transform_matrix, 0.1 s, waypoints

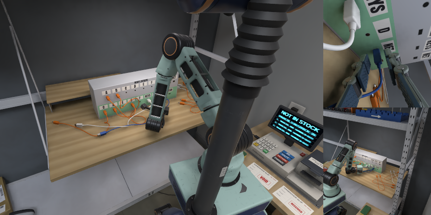R 560 22 47, 87 -48 -9, 8 -4 100, 30. Camera -280 349 583, 78 -29 -56, -33 -94 4
matrix: 0.483 0.078 0.872 0.560 0.876 -0.036 -0.481 0.022 -0.007 0.996 -0.086 0.047; gripper: 0.030

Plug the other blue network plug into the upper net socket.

matrix: 0.482 0.072 0.873 0.542 0.876 -0.049 -0.480 0.033 0.008 0.996 -0.087 0.051
